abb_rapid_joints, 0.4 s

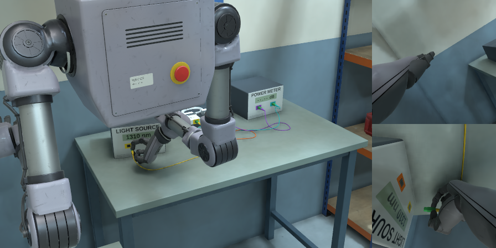R joints -3 3 97 43 -67 138, 492 -157 56, 73 67 -12, -25 11 -96, 0, tips 16 35 108, 21 54 110, 5 45 64, -12 43 56, -28 40 52. L joints -31 6 140 12 -40 0, 385 249 226, 51 -15 -85, -85 5 -52, 29, tips 56 -104 74, 30 -143 97, 5 -153 102, -20 -145 97, -44 -122 85. Torso joints 606. Base. Camera -860 382 789, 79 -46 -40, -51 -86 -3
T_ROB_R: MoveAbsJ [-3.0,2.9,96.8,43.3,-67.1,138.5], vmax, fine, tool0;
T_ROB_R: g_MoveTo 0.0;
T_ROB_R: Set_thumb [15.5,34.7,108.4];
T_ROB_R: Set_index [21.4,53.6,110.2];
T_ROB_R: Set_middle [5.0,44.9,64.0];
T_ROB_R: Set_ring [-11.7,42.7,56.3];
T_ROB_R: Set_little [-27.7,40.1,51.6];
T_ROB_L: MoveAbsJ [-31.0,5.5,140.2,11.5,-40.4,-0.4], vmax, fine, tool0;
T_ROB_L: g_MoveTo 29.1;
T_ROB_L: Set_thumb [55.9,-104.1,73.9];
T_ROB_L: Set_index [30.3,-142.9,96.9];
T_ROB_L: Set_middle [5.0,-153.3,102.1];
T_ROB_L: Set_ring [-20.1,-144.7,97.4];
T_ROB_L: Set_little [-44.3,-122.0,84.8];
Set_torso [605.8];
Set_base [0.0,0.0,0.0];

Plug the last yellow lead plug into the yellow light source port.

T_ROB_R: MoveAbsJ [-2.6,0.8,96.7,42.7,-70.2,135.1], vmax, fine, tool0;
T_ROB_R: Set_thumb [16.6,40.1,106.3];
T_ROB_R: Set_index [21.4,47.7,107.1];
T_ROB_R: Set_middle [5.0,45.0,64.0];
T_ROB_R: Set_ring [-11.6,42.7,56.3];
T_ROB_R: Set_little [-27.5,40.2,51.7];
T_ROB_L: MoveAbsJ [-31.1,5.6,140.3,11.6,-40.3,-0.4], vmax, fine, tool0;
T_ROB_L: g_MoveTo 28.6;
T_ROB_L: Set_thumb [55.3,-103.9,73.7];
T_ROB_L: Set_index [30.2,-142.8,97.4];
T_ROB_L: Set_middle [5.0,-153.4,102.4];
T_ROB_L: Set_ring [-19.8,-144.8,97.2];
Set_base [17.6,10.2,-3.9];
